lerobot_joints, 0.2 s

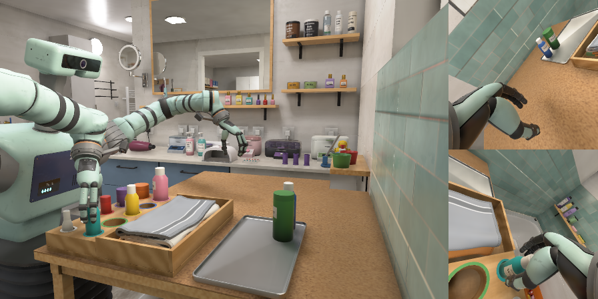R joints 131 61 -90 138 -129 131 -74, 388 -157 89, -2 1 -100, 57 -82 -3, 48, tips 13 9 105, 18 70 105, 3 70 105. L joints 141 101 -114 110 115 -69 45, 536 347 154, 0 1 -100, -98 18 0, 43, tips 12 -12 105, 18 -67 106, 4 -68 105. Torso joints 145. Base. Camera 859 -653 307, -33 93 -14, 94 33 0
{"right_j1.pos": 130.7, "right_j2.pos": 61.0, "right_j3.pos": -90.2, "right_j4.pos": 137.7, "right_j5.pos": -128.9, "right_j6.pos": 131.0, "right_j7.pos": -73.8, "right_grip.pos": 60, "right_thumb_x.pos": 12.9, "right_thumb_y.pos": 9.0, "right_thumb_z.pos": 104.8, "right_index_x.pos": 17.9, "right_index_y.pos": 69.7, "right_index_z.pos": 105.4, "right_middle_x.pos": 2.9, "right_middle_y.pos": 69.5, "right_middle_z.pos": 104.9, "left_j1.pos": 141.3, "left_j2.pos": 101.3, "left_j3.pos": -113.7, "left_j4.pos": 110.1, "left_j5.pos": 115.2, "left_j6.pos": -68.5, "left_j7.pos": 44.8, "left_grip.pos": 54, "left_thumb_x.pos": 12.5, "left_thumb_y.pos": -11.7, "left_thumb_z.pos": 104.7, "left_index_x.pos": 17.7, "left_index_y.pos": -67.3, "left_index_z.pos": 105.9, "left_middle_x.pos": 3.9, "left_middle_y.pos": -67.6, "left_middle_z.pos": 105.3, "t1.pos": 145.0, "forward.pos": 0.0, "left.pos": 0.0, "turn_left.pos": 0.0}

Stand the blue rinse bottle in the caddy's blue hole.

{"right_j1.pos": 133.0, "right_j2.pos": 61.8, "right_j3.pos": -89.6, "right_j4.pos": 136.9, "right_j5.pos": -127.3, "right_j6.pos": 131.9, "right_j7.pos": -76.0, "right_grip.pos": 60, "right_thumb_x.pos": 13.0, "right_thumb_y.pos": 9.1, "right_thumb_z.pos": 104.8, "right_index_x.pos": 18.1, "right_index_y.pos": 69.3, "right_index_z.pos": 105.4, "right_middle_x.pos": 2.9, "right_middle_y.pos": 69.0, "right_middle_z.pos": 104.8, "left_j1.pos": 140.3, "left_j2.pos": 99.2, "left_j3.pos": -113.7, "left_j4.pos": 109.2, "left_j5.pos": 114.3, "left_j6.pos": -66.6, "left_j7.pos": 45.9, "left_grip.pos": 74, "left_thumb_x.pos": 12.5, "left_thumb_y.pos": -3.3, "left_thumb_z.pos": 104.7, "left_index_x.pos": 17.7, "left_index_y.pos": -75.4, "left_index_z.pos": 105.8, "left_middle_x.pos": 3.9, "left_middle_y.pos": -75.8, "left_middle_z.pos": 105.3, "t1.pos": 145.0, "forward.pos": 0.1, "left.pos": 0.1, "turn_left.pos": 0.0}
